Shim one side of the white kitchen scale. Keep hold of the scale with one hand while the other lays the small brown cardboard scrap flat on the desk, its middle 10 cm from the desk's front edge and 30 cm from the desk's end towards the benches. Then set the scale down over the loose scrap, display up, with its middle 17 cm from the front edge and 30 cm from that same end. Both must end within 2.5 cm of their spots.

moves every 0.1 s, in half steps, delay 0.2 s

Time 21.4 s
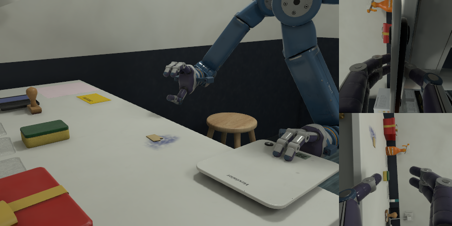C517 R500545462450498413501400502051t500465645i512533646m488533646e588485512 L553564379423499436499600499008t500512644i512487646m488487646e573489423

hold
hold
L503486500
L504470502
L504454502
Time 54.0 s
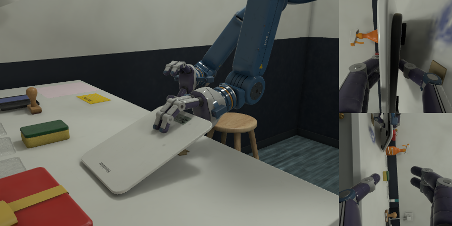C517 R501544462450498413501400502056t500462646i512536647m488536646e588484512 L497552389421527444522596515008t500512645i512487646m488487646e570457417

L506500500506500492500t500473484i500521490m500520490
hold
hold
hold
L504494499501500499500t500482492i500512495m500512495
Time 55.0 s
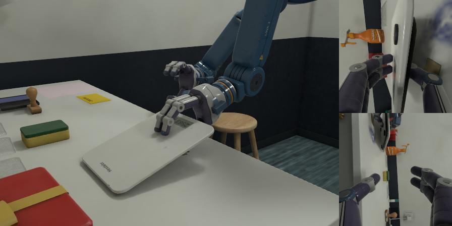C517 R500544462450498413501400502056t500462646i512536647m488536646e588484512 L498552390425538446531593522015t500518647i512487645m488487645e571452416

L506488500504500496500t500514498
L507488502503500495500t500510498i500491501m500491501
L507488502505500493500t500503498
L508488500505500493500i500498500
L507488499503500495500t500496499m500499500
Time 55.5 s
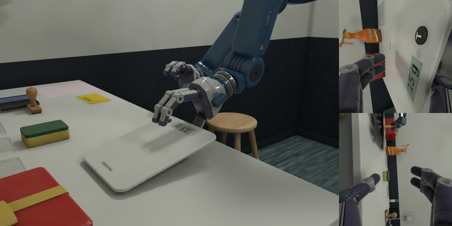C517 R500544462450498413501400502056t500462646i512536647m488536646e588484512 L498550390426543448535590525049t500538645i512472646m488472646e572447415

L508490500505500493500t500495500i500499500m500499500
L510492502505500493500t500494500
L512494505505500493500t500493500
L518500508505500493500t500493500
L521502511505500493500t500494500
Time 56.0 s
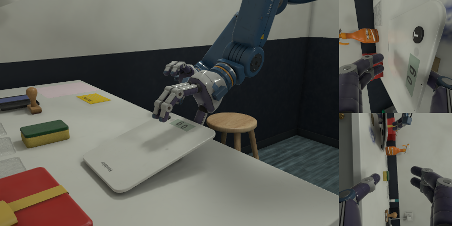C517 R501544462450498413501400502056t500462646i512536647m488536646e588484512 L499549391429550450541587529048t500535645i512470646m488471646e573442415

L522504512506500492500t500495500
L523504511506498492500
L523504511506498492500t500497500
L523504511506500492500
L522506512506500492500t500498500
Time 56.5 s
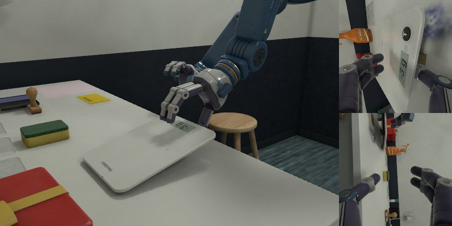C517 R501544462450498413501400502056t500462646i512536647m488536646e588484512 L504551394433557452546582533043t500530645i512470646m488470646e575440417

L523506511505500493500
L523506511503500495500
L519506510503500495500t500498500
L518506508t500498500
L519508510503500497500
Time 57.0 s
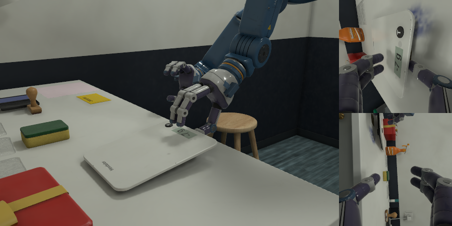C517 R501544462450498413501400502056t500462646i512536647m488536646e588484512 L509553397437563455551578536043t500530646i512470646m488470646e576438420

L525506513t500499500
L526502514
L527502516t500501500
L526500514
L518500508
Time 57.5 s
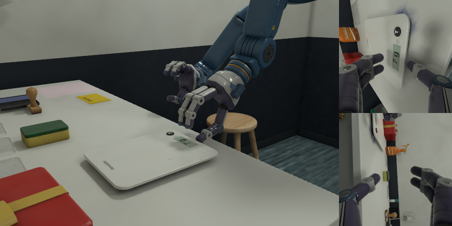C517 R501544462450498413501400502056t500462646i512536647m488536646e588484512 L514555401438565456553576538042t500530646i512470646m488470646e578438425

hold
hold
hold
hold
hold
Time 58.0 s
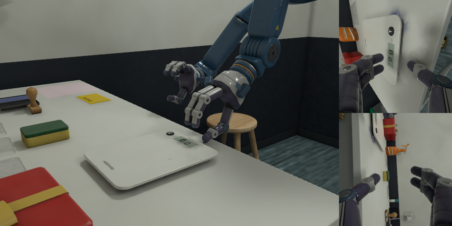C517 R501544462450498413501400502056t500462646i512536647m488536646e588484512 L516555403438565456553576538043t500531646i512470646m488470646e578438427

hold
hold
L507480499t500512500i500488500m500488500
L508460500t500521500i500479500m500479500
L511442503m500481500
L511428503
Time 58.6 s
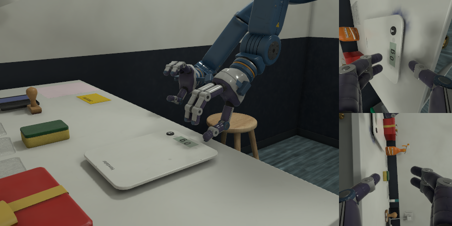C517 R501544462451498413501400502056t500462646i512536647m488536646e588484512 L517550403438565456553576538071t500545646i512457647m488457647e580435428

L510424505
L510430505
L508446503t500501500
L507464502
L506480500
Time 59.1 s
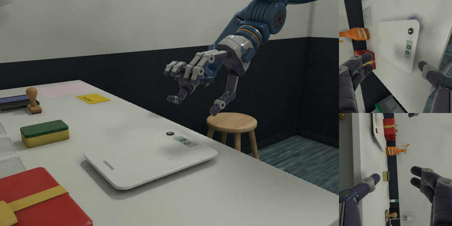C517 R501544462451498413501400502056t500462646i512536647m488536646e588484512 L518534404438565456553576538085t500551646i512450646m488450647e591421431

hold
hold
hold
hold
hold
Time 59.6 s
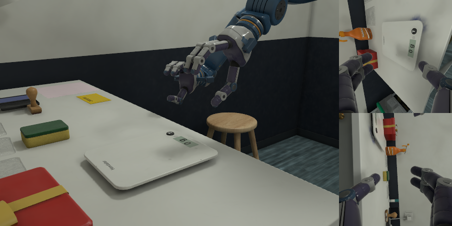C517 R501544462450498413501400502056t500462646i512536647m488536646e588484512 L518531404438565456553576538085t500552646i512450646m488450647e593419431

hold
hold
hold
hold
hold
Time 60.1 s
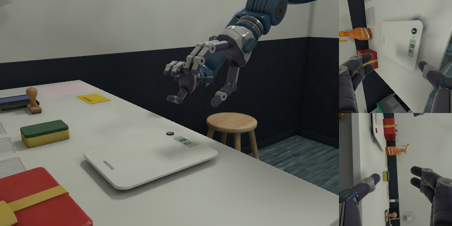C517 R501544462450498413501400502056t500462646i512536647m488536646e588484512 L518531404438565456553576538085t500552646i512450646m488450647e593419431

done
